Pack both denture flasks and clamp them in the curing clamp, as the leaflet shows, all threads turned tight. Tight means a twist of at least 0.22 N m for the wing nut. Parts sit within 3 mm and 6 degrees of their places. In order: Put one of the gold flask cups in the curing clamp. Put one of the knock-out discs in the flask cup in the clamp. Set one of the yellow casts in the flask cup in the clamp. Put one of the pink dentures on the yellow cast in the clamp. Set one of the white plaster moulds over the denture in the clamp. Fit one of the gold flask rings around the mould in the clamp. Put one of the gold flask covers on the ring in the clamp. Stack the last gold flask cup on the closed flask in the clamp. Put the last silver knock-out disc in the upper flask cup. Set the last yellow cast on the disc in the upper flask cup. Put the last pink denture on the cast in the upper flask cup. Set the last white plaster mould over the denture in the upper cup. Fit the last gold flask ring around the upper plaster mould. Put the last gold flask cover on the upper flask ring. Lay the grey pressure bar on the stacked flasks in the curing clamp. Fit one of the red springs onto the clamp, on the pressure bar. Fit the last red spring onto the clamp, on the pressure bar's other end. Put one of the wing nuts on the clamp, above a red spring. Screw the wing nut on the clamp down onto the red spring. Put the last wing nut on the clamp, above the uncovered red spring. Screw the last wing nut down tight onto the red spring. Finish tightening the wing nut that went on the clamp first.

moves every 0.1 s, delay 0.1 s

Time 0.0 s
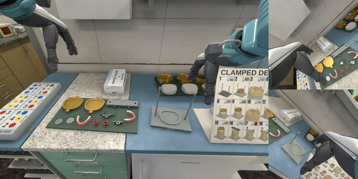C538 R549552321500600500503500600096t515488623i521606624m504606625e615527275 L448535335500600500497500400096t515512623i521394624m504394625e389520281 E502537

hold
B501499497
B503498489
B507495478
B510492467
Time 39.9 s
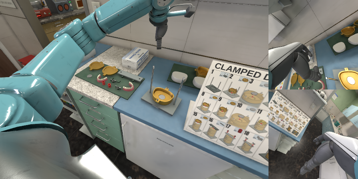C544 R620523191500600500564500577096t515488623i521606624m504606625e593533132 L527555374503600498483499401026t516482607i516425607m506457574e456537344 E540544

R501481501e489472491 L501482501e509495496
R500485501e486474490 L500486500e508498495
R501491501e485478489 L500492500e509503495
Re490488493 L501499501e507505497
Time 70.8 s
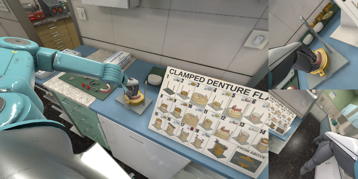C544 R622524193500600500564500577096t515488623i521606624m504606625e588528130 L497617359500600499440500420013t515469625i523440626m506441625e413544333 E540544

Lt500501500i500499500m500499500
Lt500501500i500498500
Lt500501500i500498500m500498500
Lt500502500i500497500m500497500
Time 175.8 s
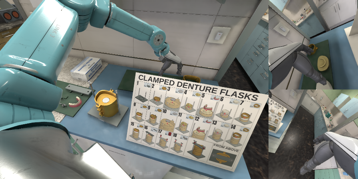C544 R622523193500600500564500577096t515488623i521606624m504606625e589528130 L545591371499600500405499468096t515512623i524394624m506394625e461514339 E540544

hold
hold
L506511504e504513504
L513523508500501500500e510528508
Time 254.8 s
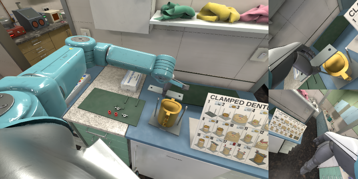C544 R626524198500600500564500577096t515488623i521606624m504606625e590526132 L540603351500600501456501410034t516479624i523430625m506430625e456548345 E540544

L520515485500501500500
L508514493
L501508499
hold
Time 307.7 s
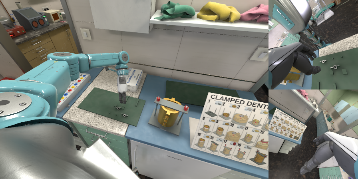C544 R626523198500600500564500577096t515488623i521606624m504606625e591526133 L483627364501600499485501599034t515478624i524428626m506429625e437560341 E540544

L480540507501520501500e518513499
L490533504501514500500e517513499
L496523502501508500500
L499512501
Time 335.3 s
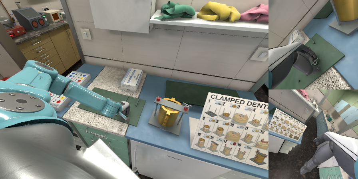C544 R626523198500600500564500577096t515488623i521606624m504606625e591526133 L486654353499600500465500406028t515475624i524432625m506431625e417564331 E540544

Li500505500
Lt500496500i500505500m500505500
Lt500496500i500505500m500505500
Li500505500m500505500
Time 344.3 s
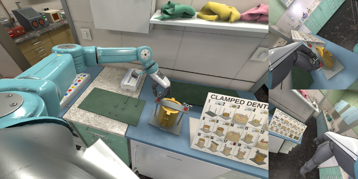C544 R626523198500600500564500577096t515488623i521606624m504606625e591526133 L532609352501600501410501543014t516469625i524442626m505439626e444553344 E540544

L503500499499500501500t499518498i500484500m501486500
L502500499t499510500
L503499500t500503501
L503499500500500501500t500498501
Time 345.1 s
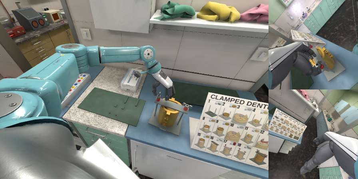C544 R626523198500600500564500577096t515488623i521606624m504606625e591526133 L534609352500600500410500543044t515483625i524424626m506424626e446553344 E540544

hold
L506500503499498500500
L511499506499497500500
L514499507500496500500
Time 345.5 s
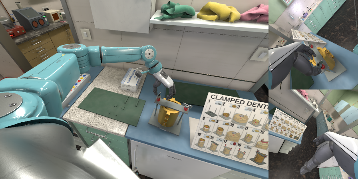C544 R626523198500600500564500577096t515488623i521606624m504606625e591526133 L536609353500600500409500542044t515483625i524424626m506424626e448554344 E540544

L514500505500496500500
L514500500500496500500
L514500497500496500500
L512500492500496500500t500496500
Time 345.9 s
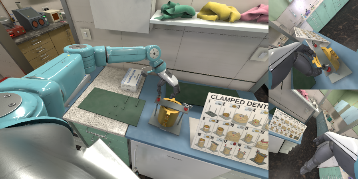C544 R626523198500600500564500577096t515488623i521606624m504606625e592526133 L541609354499600499407500537047t515486625i524424626m506424626e453554345 E540544

L509500489500496500500
L505500487500496500500t501495500
L501500487500496500500t501495499
L496500488500495500500
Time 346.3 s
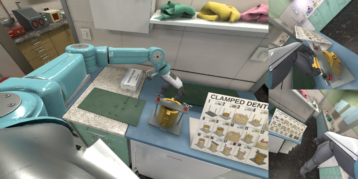C544 R626523198500600500564500577096t515488623i521606624m504606625e591526133 L545609350499600499405499532046t514484625i524424626m506424626e454554345 E540544

L492501490500495500500t502497499
L488501493500496500500t503499500
L486501496500496500500e483496499
L486501500500496500500t503502501e485495499
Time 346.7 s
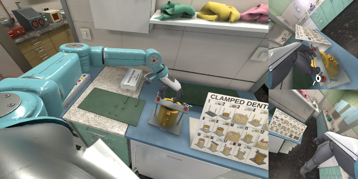C544 R626523198500600500564500577096t515488623i521606624m504606625e591526133 L541609346499600500403500525040t514479624i524424626m506424626e449553345 E540544

L487500505500496500500t503503501
L488501510500496500500t503505501
L491501513500496500500t502506501
L495501515500495500500t500507501
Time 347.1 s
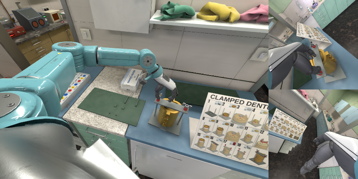C544 R626523198500600500564500577096t515488623i521606624m504606625e591526133 L536609348500600500402500519040t518478624i524424626m506424626e444552344 E540544

L499500516500495500500
L504500516500496500500t496505500
L508500515500496499500
L512500512500496499500t494502499
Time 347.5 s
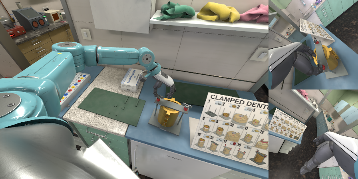C544 R626523198500600500564500577096t515488623i521606624m504606625e591526133 L537609354499600499401499512047t520485625i524424626m506424626e444552344 E540544

L514499508501496500500t493499499
L516499502501496500500t494497499
L515499498500496499500t495494500
L513500493500496499500t498493500
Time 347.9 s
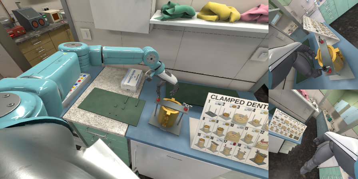C544 R626523198500600500564500577096t515488623i521606624m504606625e591526133 L541609357499600500400499507050t514489624i524424626m506424626e449552345 E540544

L509500490500496500500t500493500
L505500488500496500500t502493500
L502500487500496500500t503494500e499495501
L497500487500496500500t504495500
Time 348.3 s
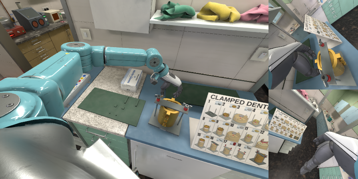C544 R626523198500600500564500577096t515488623i521606624m504606625e591526133 L545609352500600499400500500044t511483624i524424626m506424626e451552345 E540544

L493500488500496500500t505497500
L489501492500496500500
L486501496500496500500t505501500
L485501500500496500500t504503500
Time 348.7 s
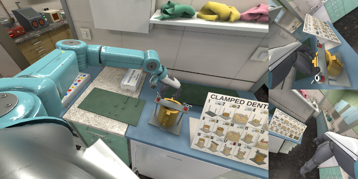C544 R626523198500600500564500577096t515488623i521606624m504606625e591526133 L542609349500600500400500494039t513478624i524424626m506424626e447550345 E540544

L486501504500495501500t504504500
L488501508500495501500t502506500
L490501512500496500500t501507501
L493501515500496500500t499507501
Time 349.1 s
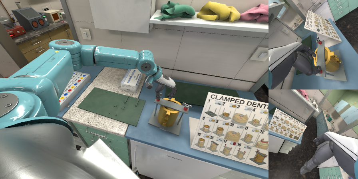C544 R626523198500600500564500577096t515488623i521606624m504606625e591526133 L537609350500600500401500488040t519478624i524424626m506424626e442550344 E540544

L497500516500496500500t497507501
L502500516500496500500t495505500
L507500515500496500500t494503500
L510500513501496500500t493500500
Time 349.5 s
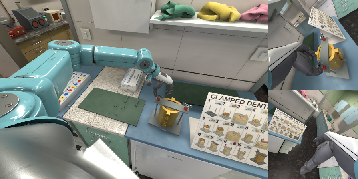C544 R626523198500600500564500577096t515488623i521606624m504606625e591526133 L536609356499600499402499482048t520487625i524424626m506424626e442550344 E540544

L513499510501496499500
L515499504500496499500t495495500
L515499499500496499500t497493499
L513499495501496500500t499492499
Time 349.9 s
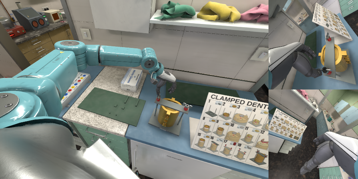C544 R626523198500600500564500577096t515488623i521606624m504606625e592526133 L541609359500600499403500476050t513489625i524424626m506424626e446551345 E540544

L511500492500496500500t501492499
L507500488500496500500t502493500
L503500487500496500500t504495500e501498500
L501500491t504496500e499498500
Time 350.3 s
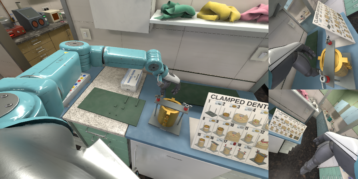C544 R626523198500600500564500577096t515488623i521606624m504606625e591526133 L545609355500600500405500470043t511482624i524424626m506424626e450551345 E540544

Lt505498500e499499500
Lt505500501
Lt505502501
hold
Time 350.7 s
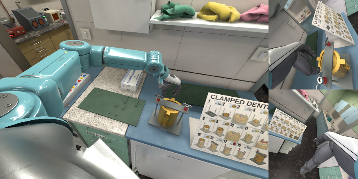C544 R626523198500600500564500577096t515488623i521606624m504606625e591526133 L545609354500600500405500469040t514479624i524424626m506424626e450551345 E540544

Lt503503500
Lt502504500
hold
L499500499t501504500
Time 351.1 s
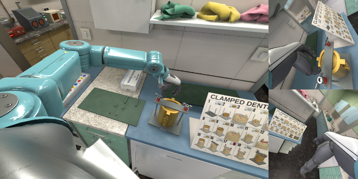C544 R626523198500600500564500577096t515488623i521606624m504606625e591526133 L545609354500600499405500469042t516480624i524424626m506424626e450551345 E540544

L496501495500498500500
L492501491500496500500t500504500
L488501491500495500500
L487501494500496500500
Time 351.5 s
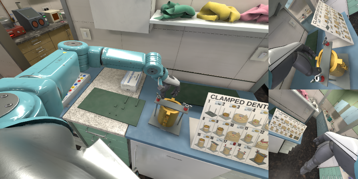C544 R626523198500600500564500577096t515488623i521606624m504606625e591526133 L543610352500600500406500466043t516482624i524424626m506424626e448551345 E540544

L486501498500496500500
L485501502500496500500t500504501
L486500507500496500500
L488500511500496500500t498504501
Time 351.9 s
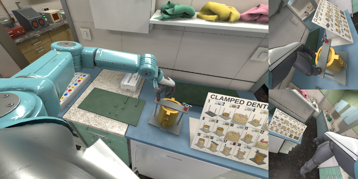C544 R626523198500600500564500577096t515488623i521606624m504606625e591526133 L537610351500600500408500460045t517483625i524424626m506424626e443551344 E540544

L492500514500496500500t497502500
L496500515500496500500
L501500515501496500500
L505500515501496500500t496499499
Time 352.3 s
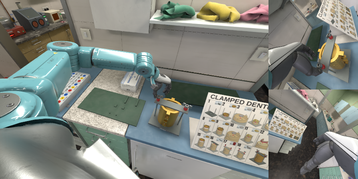C544 R626523198500600500564500577096t515488623i521606624m504606625e591526133 L534610357500600499411500454047t517486625i524424626m506424626e440551344 E540544

L509500512500496500500
L512500509500496500500t496496499e514497503
L513500505500496500500t497494500e516497503
L514500500500496500500t498493500e515500502
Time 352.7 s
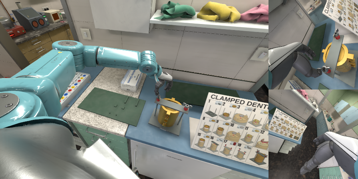C544 R626523198500600500564500577096t515488623i521606624m504606625e592526133 L538610361500600500414500449049t513488624i524424626m506424626e444551344 E540544

L513499496500496500500t500493500e514502501
L511500492500496500500t502493500
L507500488500496500500t503494500
L504501486500496500500t504495500
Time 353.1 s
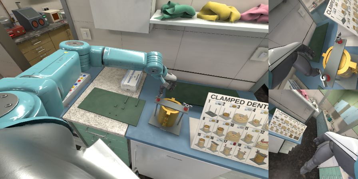C544 R626523198500600500564500577096t515488623i521606624m504606625e592526133 L543610359500600500417500444044t511482624i524424626m506424626e450551345 E540544

L500501486500496500500t505497500
L495501486500495500500t505500500
L490501488500495500500t505502500
L487501491500496500500t504504500
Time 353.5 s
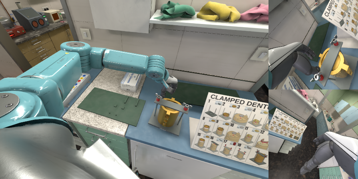C544 R626523198500600500564500577096t515488623i521606624m504606625e591526133 L542610355500600500420500439038t514477624i524424626m506424626e450552345 E540544

L485501497500496500500t503506500
L485501501500496500500t502507500
L486501505500496500500t500507501
L487500509500496500500t498507501
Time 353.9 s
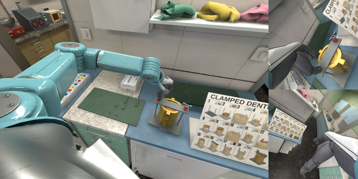C544 R626523198500600500564500577096t515488623i521606624m504606625e591526133 L536610353500600500425500434041t519480624i524424626m506424626e445552344 E540544

L491500513500496500500t497505501
L494500514500496500500t496504500
L497500510t495502500
L499500505500499500500t494500500
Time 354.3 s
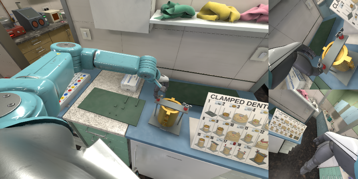C544 R626523198500600500564500577096t515488623i521606624m504606625e591526133 L533610358500600500429500430048t519487625i524424626m506424626e442552344 E540544

L500500500t494498500
L500500497t494497499
L500497496t495496499
L501492495t497496499
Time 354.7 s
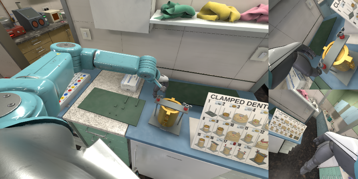C544 R626523198500600500564500577096t515488623i521606624m504606625e591526133 L533610357500600500429500430047t514486624i524424626m506424626e442552344 E540544

L501488496t499496500
L501487498
L500490498t502499500
L499494497t503500500
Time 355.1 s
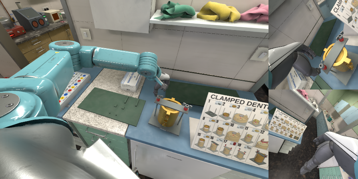C544 R626523198500600500564500577096t515488623i521606624m504606625e591526133 L533605356500600500429500430043t512482624i524424626m506424626e442551344 E540544

L497496495
L496496494
L497496495
L498496496
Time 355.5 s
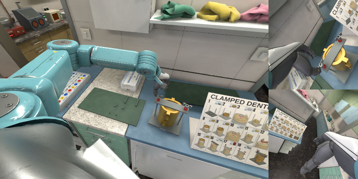C544 R626523198500600500564500577096t515488623i521606624m504606625e591526133 L532603354500600500429500430044t515482624i524424626m506424626e441550344 E540544

hold
hold
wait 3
L500502500500502500500t500495500i500506500m500506500
L500503501500504500500t500490500i500511500m500511500e498497500
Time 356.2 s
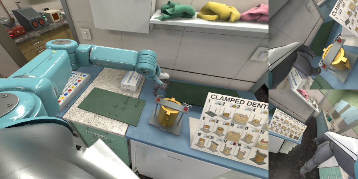C544 R626523198500600500564500577096t515488623i521606624m504606625e591526133 L531603353500600500429500430043t515482624i524424626m506424626e441550344 E540544

L500507501500504500500t500497500i500502500m500502499
L500509501501504500500t501491499i499504499m500504499
L499512500500503501500t500498500i500503500m500504500
L499511501500502500500t500497500m500504500
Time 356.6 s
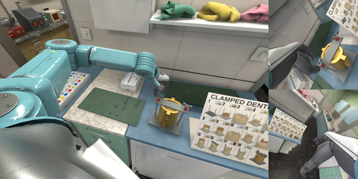C544 R626523198500600500564500577096t515488623i521606624m504606625e591526133 L532605354500600500425500434030t515475624i524430625m506430625e440550344 E540544

L500510500500503500500t500499500i500501500m500501500
L500508500500503500500t501490498i499505498m500504498
L501504500500504500500t500501500i500502500m500501500
L500501500500505500500t500496499i500503499m500503499
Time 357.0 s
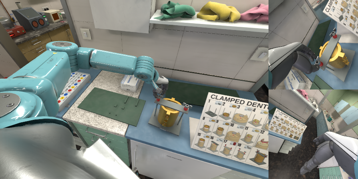C544 R626523198500600500564500577096t515488623i521606624m504606625e591526133 L531609354500600500422500437018t516469623i523436625m506436624e440551343 E540544

L500500501500509500500t500492498i500505499m500504499
L501500501500513500500t500502501i500498501m500499501
L501500501500521500500i500496501
L502500501500527500500t499505501
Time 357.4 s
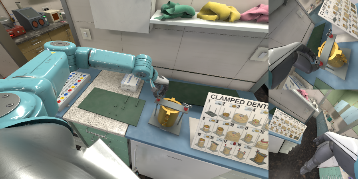C544 R626523198500600500564500577096t515488623i521606624m504606625e592526133 L532610354499600500413500451017t516469624i524437625m506437625e438551343 E540544

L501500501500530500500t498503501
L501500501500531499500
L501500501500531499500
L501500500500531500500t497500500
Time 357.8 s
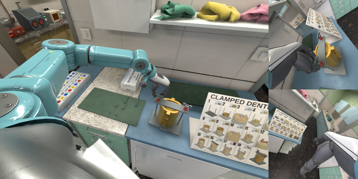C544 R626523198500600500564500577096t515488623i521606624m504606625e591526133 L532610354500600500400500492024t517473625i523434625m506435625e438549343 E540544

L501500500500532500500
L502500500500532500500
L501500500500532500500t496499499e522504503
L501500500500532500500i501501500
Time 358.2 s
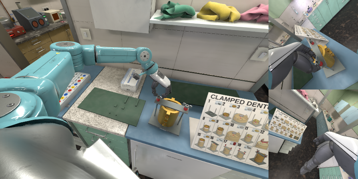C544 R626523198500600500564500577096t515488623i521606624m504606625e591526133 L532610354500600501407500536024t516473625i524434625m506435625e443551344 E540544

L501500500500531500500t496499499
L502500499499531500500t496499499
L501500499500532501500i500502500
L501500499500532501500t496498500
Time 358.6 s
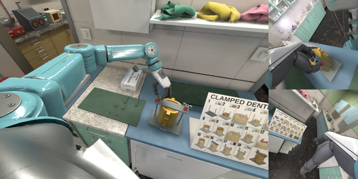C544 R626523198500600500564500577096t515488623i521606624m504606625e591526133 L533610353501600500432500573024t516473624i524434626m506435625e453554345 E540544

L501500499500532500500i500503500
L501500498500532500500t495498500e535496496
L500500498500532500500
L500500499501531501500t495497499i499503499
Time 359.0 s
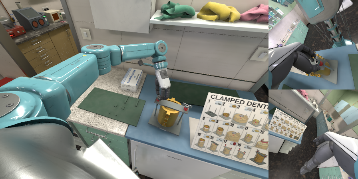C544 R626523198500600500564500577096t515488623i521606624m504606625e591526133 L533610353501600500471500596024t516473625i524434626m506435625e467554344 E540544

L500501499501531501500
L500500499500532500500
L500500499500532500500t495497499
L500500499501530500500t495496499
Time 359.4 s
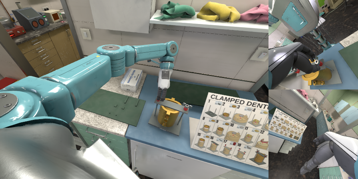C544 R626523198500600500564500577096t515488623i521606624m504606625e591526133 L533610352501600499516500599024t516473625i523434626m506435625e481553340 E540544

L500500499501523501500i501504499
L500500499500516501500
L500500500500512500500t494495498
L499500500500511500500i501505499
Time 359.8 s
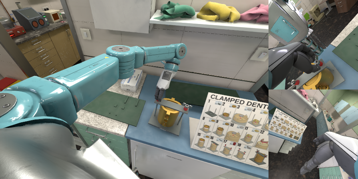C544 R626523198500600500564500577096t515488623i521606624m504606625e591526133 L533610352500600500544500590024t516473625i523434626m506435625e489552337 E540544

L499500500500511500500i501505498
L499500500500511500500t493495498
L499500500501511500500t493494498i501505498
L500500500500498500500
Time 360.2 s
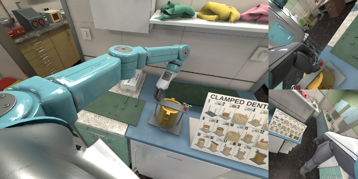C544 R626523198500600500564500577096t515488623i521606624m504606625e591526133 L533610352501600500557500582024t516473624i524434625m506435625e491552336 E540544

Li500506499
Lt493494498
hold
hold
L500500500500508500500t494494499
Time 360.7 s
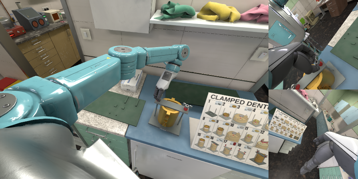C544 R626523198500600500564500577096t515488623i521606624m504606625e591526133 L533610352500600499553500585023t515473624i524434625m506435625e491552336 E540544

L500500500500515500500t494493499
L499500500500518500500i500506499
L499500499500518500500t494493498e504493499
L499500499500519500500
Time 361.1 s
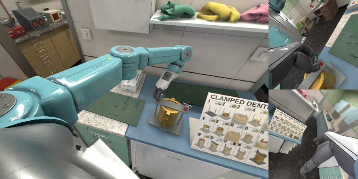C544 R626523198500600500564500577096t515488623i521606624m504606625e591526133 L533610352500600499566500575023t515472625i524434626m506435625e492552335 E540544

L499500500500518500500
L499500500500511500500
Lt493492497
L500500501500502500500t492491497i501507498
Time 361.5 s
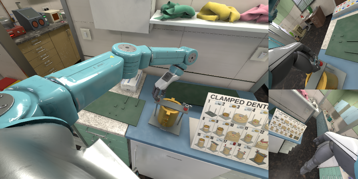C544 R626523198500600500564500577096t515488623i521606624m504606625e591526133 L532610352500600499580500559024t516473625i523434626m506435625e493550335 E540544

hold
L500500500500500500500
Lt491491497
hold
